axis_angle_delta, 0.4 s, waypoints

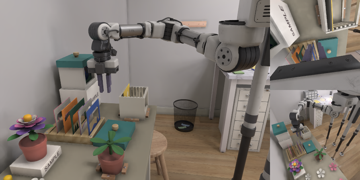R 706 42 145, -1 0 -100, -99 -11 1, 20. Base. Camera 370 741 433, 27 -89 -36, -96 -28 -3

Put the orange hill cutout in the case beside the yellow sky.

position: 9.7 10.7 0.1; rotation: 0.04 -1.00 0.01 0.6
